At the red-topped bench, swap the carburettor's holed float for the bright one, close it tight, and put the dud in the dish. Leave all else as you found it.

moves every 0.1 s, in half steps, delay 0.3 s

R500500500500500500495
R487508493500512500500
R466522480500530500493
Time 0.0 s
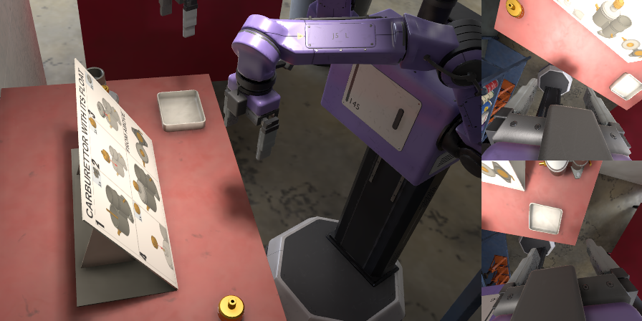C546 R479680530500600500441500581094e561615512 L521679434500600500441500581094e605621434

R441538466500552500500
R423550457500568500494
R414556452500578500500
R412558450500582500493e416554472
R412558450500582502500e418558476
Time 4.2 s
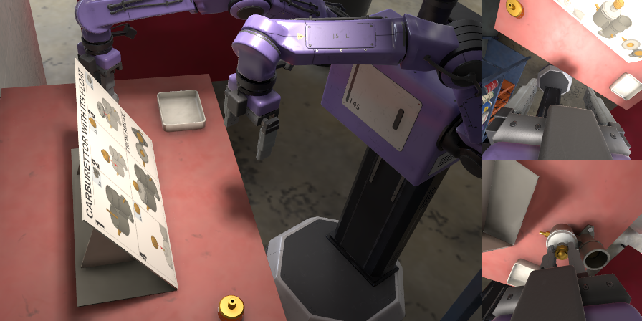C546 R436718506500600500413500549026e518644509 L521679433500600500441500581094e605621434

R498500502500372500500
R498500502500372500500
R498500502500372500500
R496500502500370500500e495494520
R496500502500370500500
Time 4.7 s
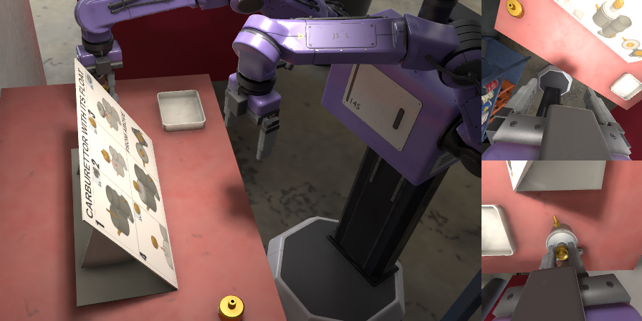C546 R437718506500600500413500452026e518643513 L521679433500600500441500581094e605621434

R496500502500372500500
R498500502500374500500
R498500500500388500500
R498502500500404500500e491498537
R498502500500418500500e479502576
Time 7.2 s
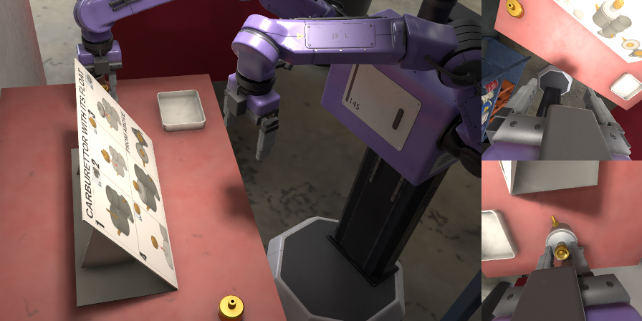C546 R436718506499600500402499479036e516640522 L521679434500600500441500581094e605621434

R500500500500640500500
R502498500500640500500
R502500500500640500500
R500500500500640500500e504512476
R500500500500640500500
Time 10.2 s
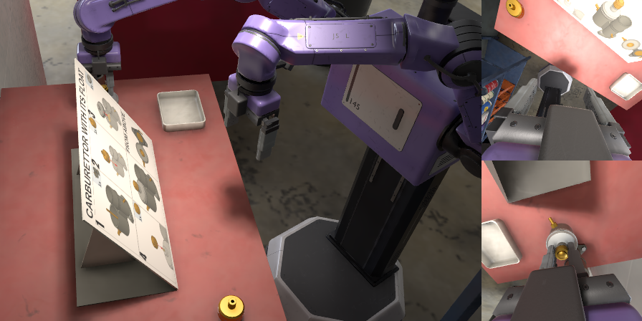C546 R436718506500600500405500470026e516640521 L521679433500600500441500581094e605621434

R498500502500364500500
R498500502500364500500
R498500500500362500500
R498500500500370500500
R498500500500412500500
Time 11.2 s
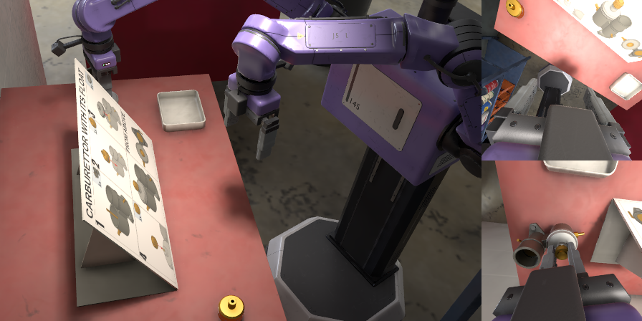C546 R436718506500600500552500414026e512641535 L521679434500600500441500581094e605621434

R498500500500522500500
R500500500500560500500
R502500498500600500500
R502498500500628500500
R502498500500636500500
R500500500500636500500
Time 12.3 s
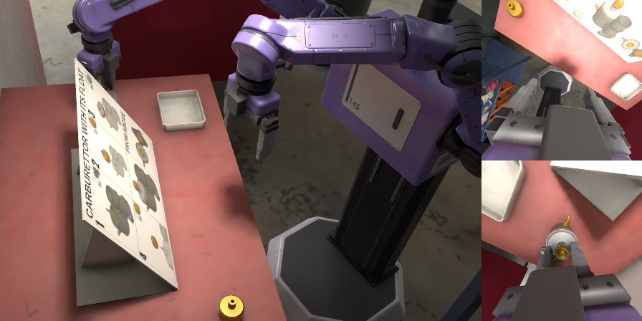C546 R436718506500600500440500420037e514640527 L521679434500600500441500581094e605621434

R500500500500636500500
R500500500500636498500
R502500500500636498500
R502500500500636500500e506508470
R500500500500636500500
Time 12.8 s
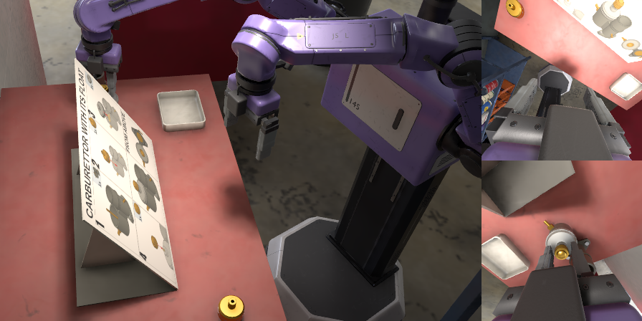C546 R436718506499600500404499527037e517641518 L521679434500600500441500581094e605621434

R500498500500636500500
R500500500500636500500
R500500500500636500500
R500500500500638500500e504512478
R500500500500630500500
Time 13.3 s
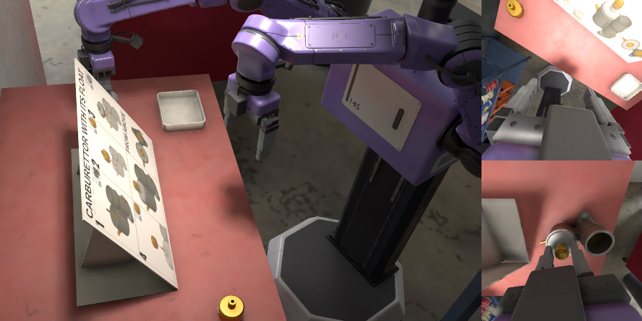C546 R436718506500600500468500595037e517642514 L521679434500600500441500581094e605621434

R502500498500588500500
R500498500500542500500
R500500500
hold
hold
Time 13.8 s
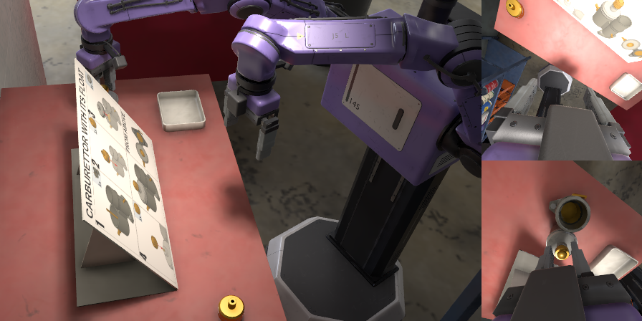C546 R436718506500600500563500578037e518645509 L521679434500600500441500581094e605621434

R500500500500492500480
R502498500500480500500
R502498500500440500500
R500498500500400500500
R500500500500372500500e497494514
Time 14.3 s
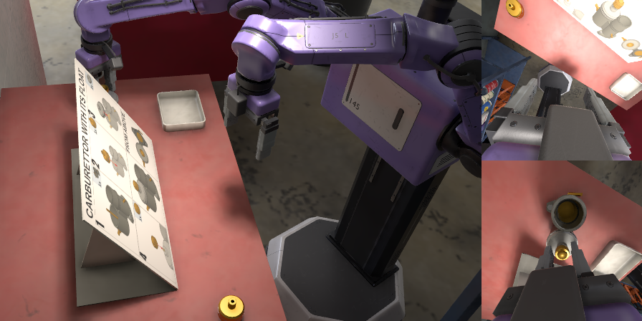C546 R436718506500600500564500577037e518645510 L521679434500600500441500581094e605621434

R500500500500366500500
R500500500500364500500
R500500500500364500500
R500500500500364500500e495492520
R500500502500364500500
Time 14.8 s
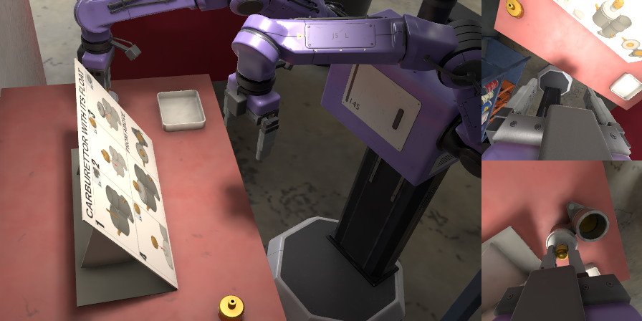C546 R436718506500600500497500600026e518643512 L521679434500600500441500581094e605621434

R500500502500362500500
R500500502500362500500
R500500502500364500500e494494525
R500500502500364500500
R500500502500364500500
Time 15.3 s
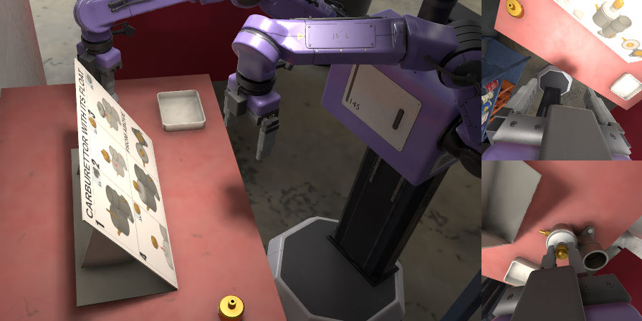C546 R436718506500600500410500544026e517641518 L521679433500600500441500581094e605621434

R500500502500362500500
R500500502500364500500
R498500502500364500500
R498500500500364500500e492504529
R498500500500362500500
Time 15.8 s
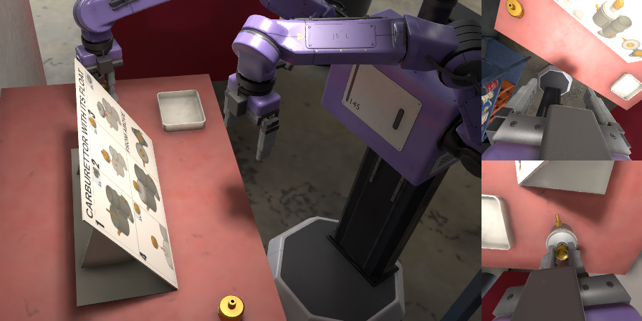C546 R436718506500600500419500441026e515640524 L521679433500600500441500581094e605621434

R498500500500362500500
R498500500500372500500
R498500500500412500500
R498500500500458500500
hold
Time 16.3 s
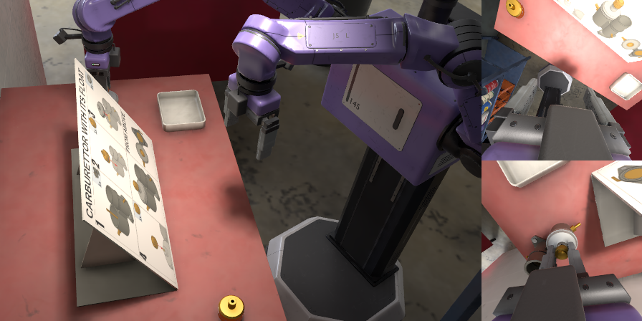C546 R436718506500600500515500401026e513641532 L521679434500600500441500581094e605621434

hold
hold
R498500500500508500510
R498500500500522500500
R500502500500560500500 L500500500
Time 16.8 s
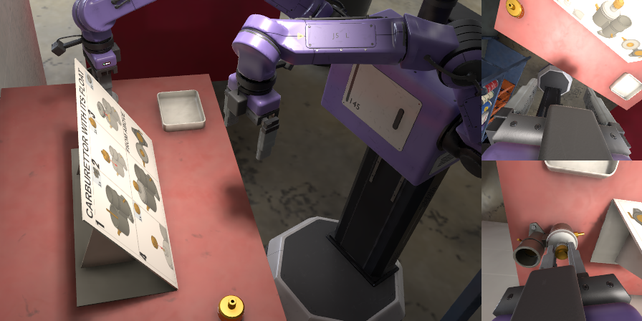C546 R436718506500600500552500414026e512641535 L521679434500600500441500581094e605621434

R502500498500600500500
R502500498500628500500e511492461
R502498500500636500500
R500500500500636500500
R500500500500636500500
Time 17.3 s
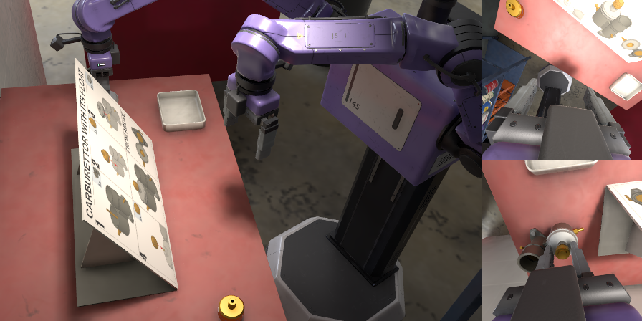C546 R436718506500600500522500402036e513641533 L521679434500600500441500581094e605621434

R500500500500636500500
R500498500500638500500
R500498500500636500500
R500500500500636500500e508506465
R500500500500636500500
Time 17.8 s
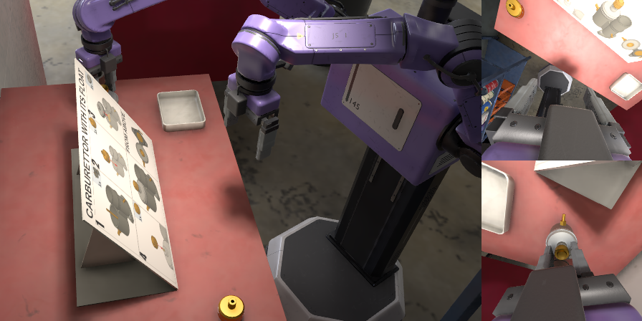C546 R436718506500600500424500435036e515640525 L521679434500600500441500581094e605621434

R502500500500636500500
R502500500500636498500
R502500500500636498500
R500500500500638500500e504512474
R500500500500638500500
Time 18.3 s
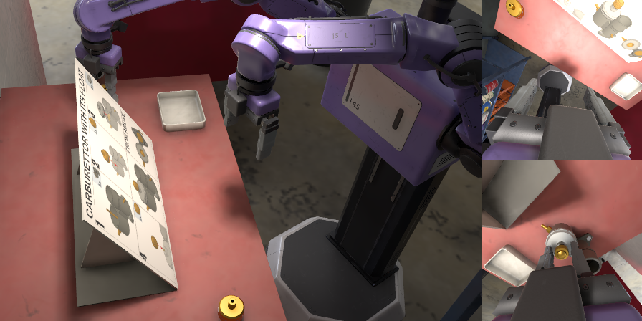C546 R436718506499600500407500537036e517641518 L521679434500600500441500581094e605621434

R500500500500636500500
R500498500500636500500
R500498500500636500500
R500500500500628500500e503510480
R500500500500588500500
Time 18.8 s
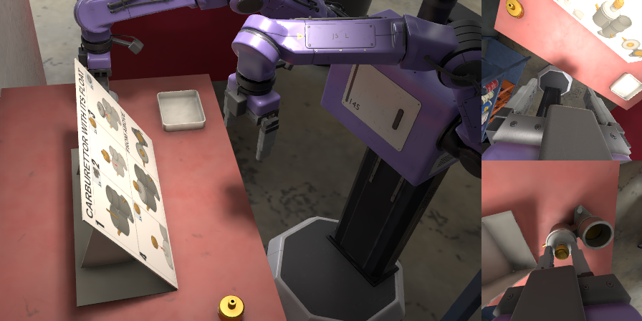C546 R436718506500600500490500599036e518643513 L521679434500600500441500581094e605621434

R500500500500542500500
hold
hold
R500500500500500500500
hold
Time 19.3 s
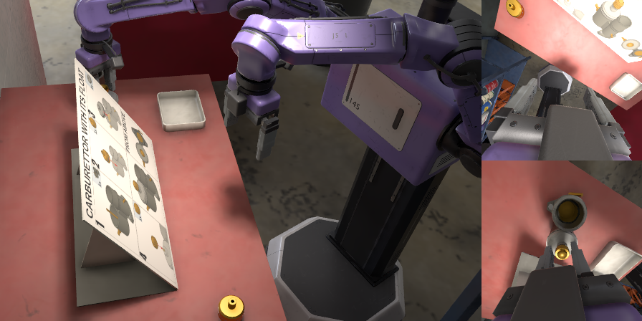C546 R436718506500600500566500575036e518645509 L521679434500600500441500581094e605621434

hold
R502500500500492500480
R502500500500480500500
R500500500500440500500
R500498500500400500500
R500498500500372500500e497492514
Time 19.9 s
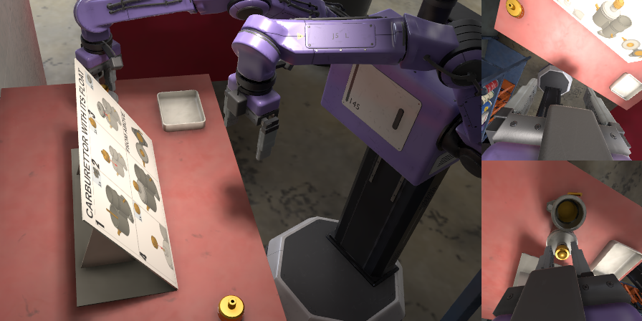C546 R436718506500600500564500577026e518645509 L521679434500600500441500581094e605621434

R500498500500366500500
R500498500500364500500
R500498500500364500500
R500498500500362500500
R500498500500362500500e495494520
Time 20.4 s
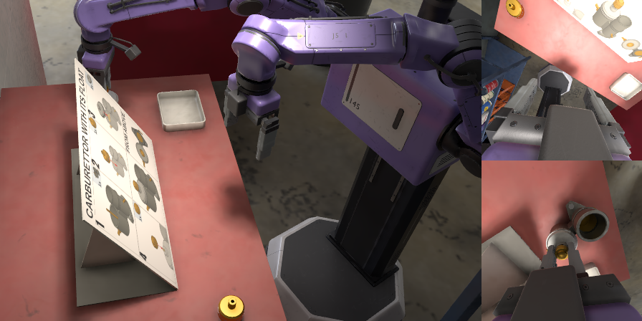C546 R436718506500600500497500600026e518643512 L521679434500600500441500581094e605621434

R500498500500362500500
R500498500500364500500
R500500500500364500500
R500500500500364500500
R500500500500364500500e494496527
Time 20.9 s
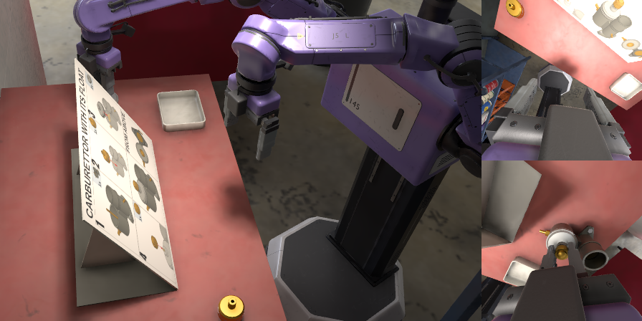C546 R436718506500600500410500544026e517641517 L521679434500600500441500581094e605621434

R500500500500364500500
R500500500500364500500
R500500500500362500500
R500500500500362498500
R500500500500364498500e490504531
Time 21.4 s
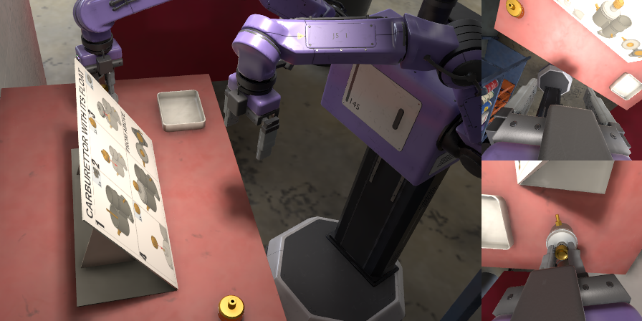C546 R436718506500600500419500441026e515640524 L521679434500600500441500581094e605621434

R500500500500364500500
R500500500500372500500
R500500500500412500500
R500500500500458500500
hold
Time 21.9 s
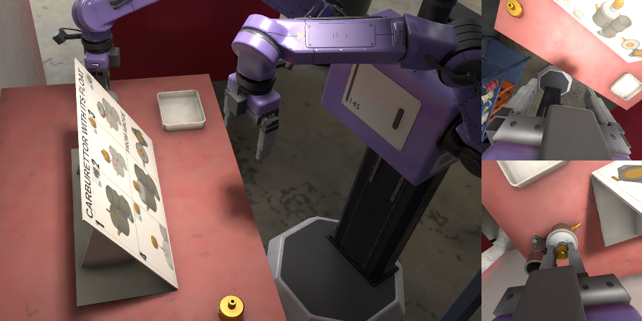C546 R436718506500600500514500401026e513640531 L521679434500600500441500581094e605621434

R500500500500498500500
hold
hold
R500500500500508500511
R500500500500520500500
R500500500500560500500
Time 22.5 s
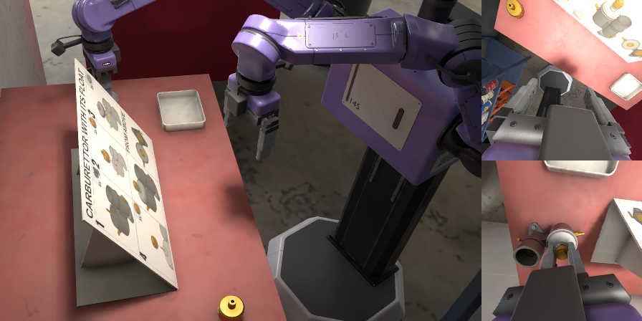C546 R436718506500600500551500414026e512641534 L521679434500600500441500581094e605621434

R500498500500600500500
R500498500500628500500e511494463
R500498500500634500500
R500500500500636500500
R500500500500636500500
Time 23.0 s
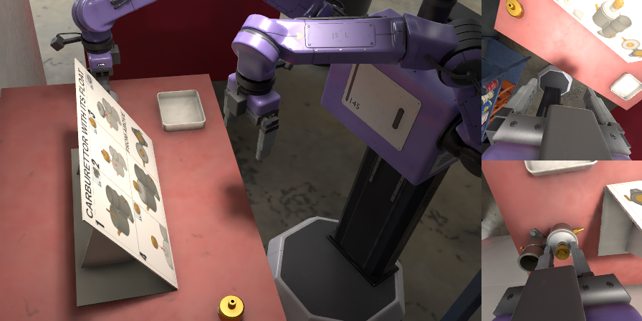C546 R436718506500600500511500401037e513640531 L521679434500600500441500581094e605621434

R500500500500636500500
R500500500500636500500
R502500500500636500500
R502500500502636500500e509506463
R500498500500636500500
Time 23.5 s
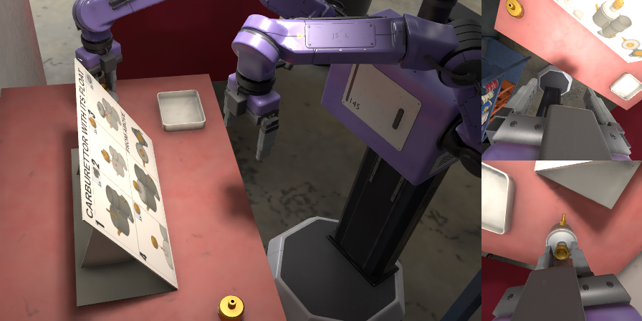C546 R436718506500600500424500435037e515640525 L521679434500600500441500581094e605621434

R500498498500636500500
R500500500500638500500
R500500500500638500500
R500500500500636500500
R500500500500636500500e504510474
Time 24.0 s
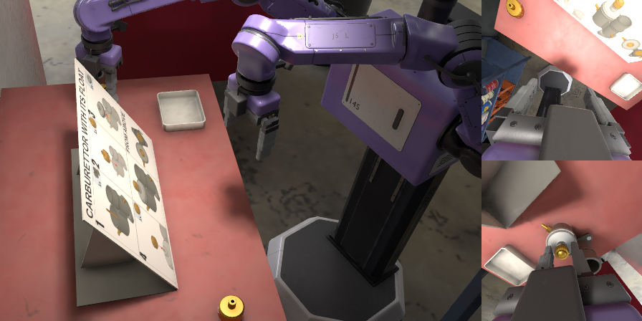C546 R436717506500600500412500547037e517641516 L521679434500600500441500581094e605621434

R502500500500636500500
R500500500500636500500
R500500500498636500500
R500500500498628500500e503512484
R500498500500588500500
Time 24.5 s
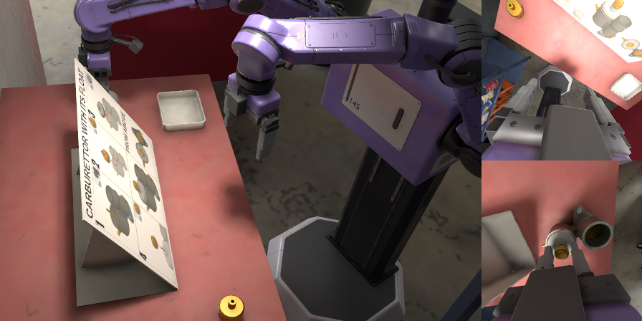C546 R436718506500600500489500599037e518643512 L521679434500600500441500581094e605621434

R500498500500544500500
hold
R502500500
hold
hold
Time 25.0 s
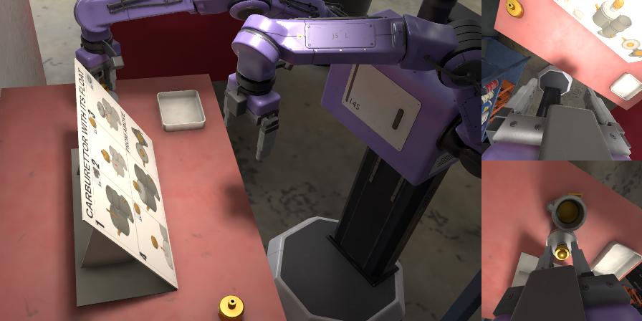C546 R436717506500600500566500575037e518645509 L521679434500600500441500581094e605621434

R500500500500492500480
R500500500500478500500
R500500500500440500500
R500500500500400500500
R500500500500374500500
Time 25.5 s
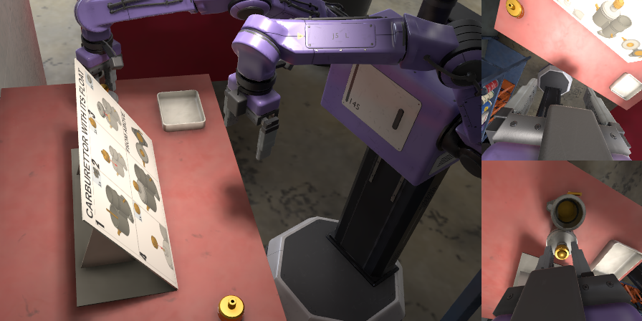C546 R436717506500600500564500577026e518645509 L521679434500600500441500581094e605621434

R500500500500364500500e497492514
R500500500500364500500
R500500500500364500500
R500500500500364500500
R500500500500362500500
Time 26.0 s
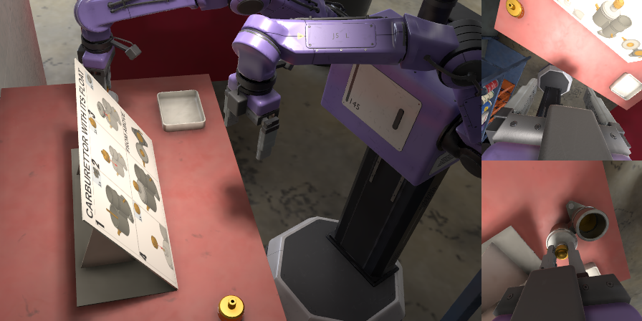C546 R436717506500600500497500600026e518643512 L521679434500600500441500581094e605621434

R500500500500362500500e495494520
R500500500500364500500
R500500500500364500500
R500500500500364500500
R500500500500362500500
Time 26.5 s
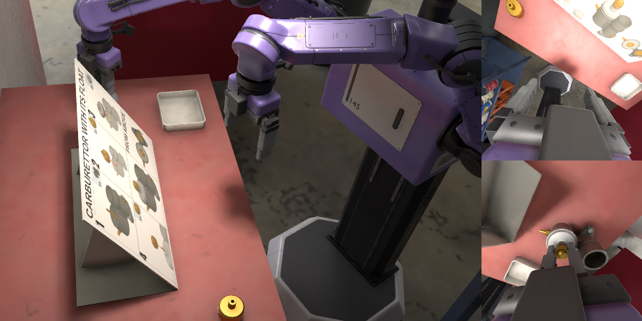C546 R436717506500600500410500544026e517641517 L521679434500600500441500581094e605621434

R500500500500362500500
R500500500500364500500e494498529
R500500500500364500500
R500500500500364500500
R500500500500364500500
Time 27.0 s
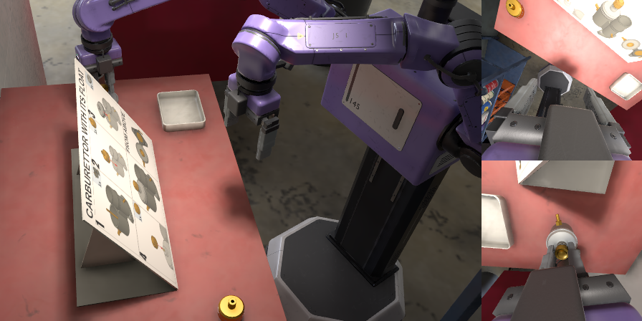C546 R436717506500600500419500441026e515640524 L521679434500600500441500581094e605621434

R500500500500364498500
R500500500500370498500e492506529
R500500500500410500500
hold
hold
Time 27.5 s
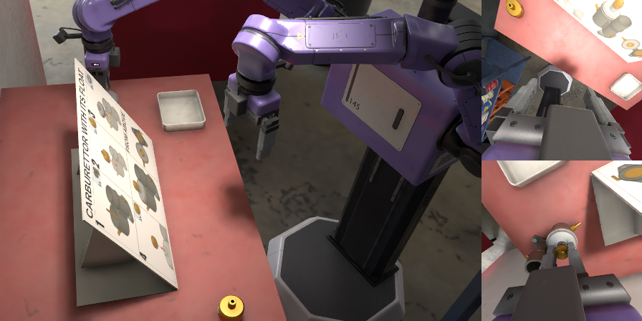C546 R436717506500600500514500401026e513640531 L521679434500600500441500581094e605621434

hold
R500500500500506500510
R500500500500520500500
R500500500500560500500
R500500500500600500500
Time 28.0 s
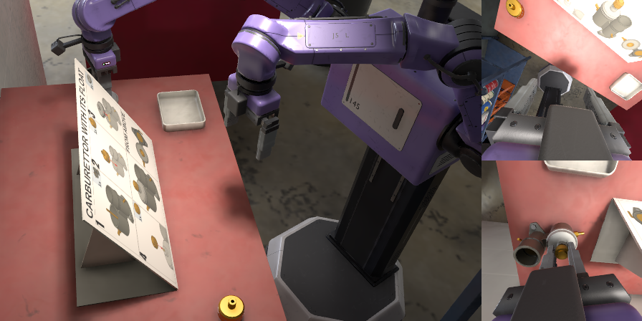C546 R436717506500600500551500414026e513641534 L521679434500600500441500581094e605621434

R500500500500628500500
R500498500500636500500
R502498500500636500500
R500498500500636500500e511500463
R500500500500636500500
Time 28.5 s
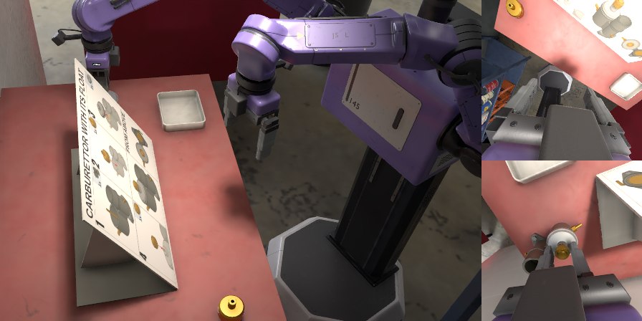C546 R436717506500600500489500401036e514640529 L521679434500600500441500581094e605621434

R500500500500636500500
R502500500500636500500
R502500500500636500500
R500500500500636500500
R500500500500636500500e506508470
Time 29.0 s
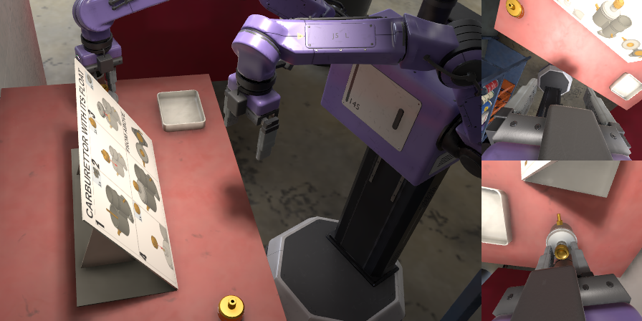C546 R436717506500600500412500453036e516640523 L521679434500600500441500581094e605621434

R500500500500636500500
R500500500500638500500
R500498500500638500500
R500498500500636500500
R500500502500636500500e504512476
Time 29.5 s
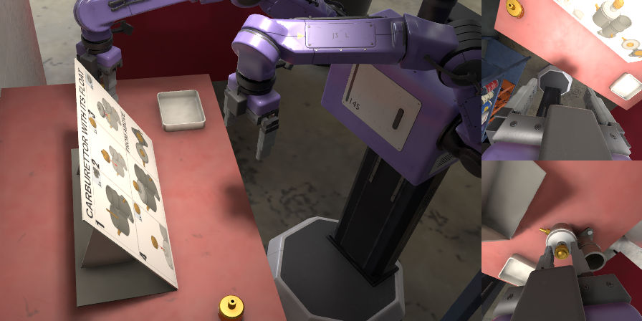C546 R436717506500600500424500565036e517642515 L521679434500600500441500581094e605621434

R500500500500636500500
R500500498500636500500
R502500498500628500500
R500500500498588500500
R500500502498544500500
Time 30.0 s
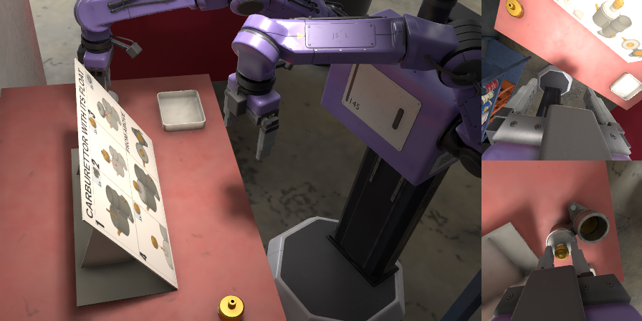C546 R436717506500600500511500599036e518643511 L521679434500600500441500581094e605621434

hold
hold
hold
R502498500500492500480
R502498500500478500500
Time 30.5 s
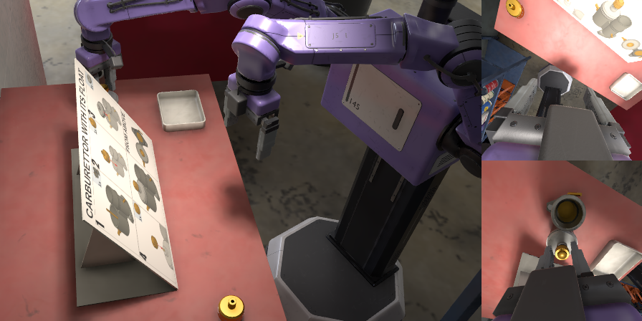C546 R436717506500600500567500575036e518644510 L521679434500600500441500581094e605621434

R500498500500440500500e500500500
R500498500500400500500
R500498500500372500500
R500498500500364500500
R502498500500362500500
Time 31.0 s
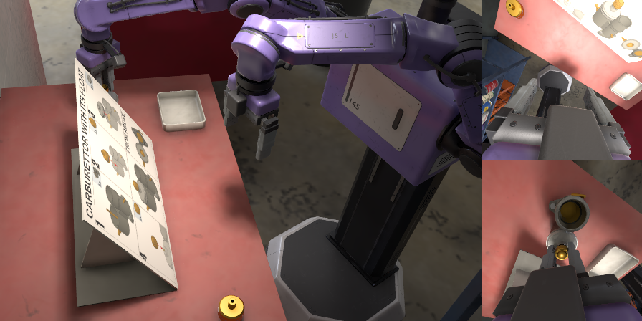C546 R436717506500600500555500584026e518644510 L521679434500600500441500581094e605621434

R502498500500362500500
R500498500500362500500e497492518
R500498500500364500500
R500498502500364500500
R500498502500362500500
